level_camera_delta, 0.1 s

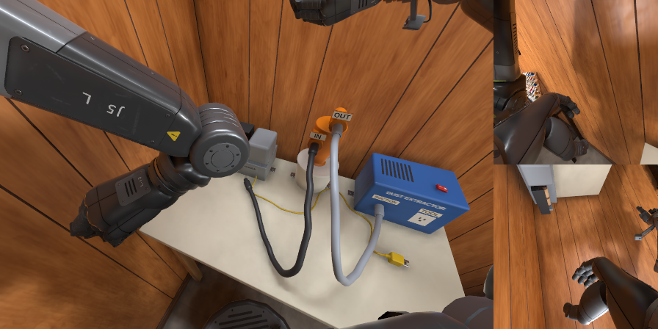R 126 25 510, -53 -27 80, -71 66 -25, 46, tips 15 16 124, 21 77 125, 4 78 125, -13 78 122, -28 80 109. L -204 289 156, -40 91 9, 79 30 54, 50, tips 15 -14 124, 24 -79 125, 6 -80 125, -10 -40 66, -22 -39 60. Base. Head -9 46. Camera 1464, 0 72 69, 100 0 0

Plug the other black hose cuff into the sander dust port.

R501500500500500500501t500499500i500500500m500500500r500501500l500500500 L501500500500500500501t500500500i500500500m501499499r500500500l500500500 B504522563
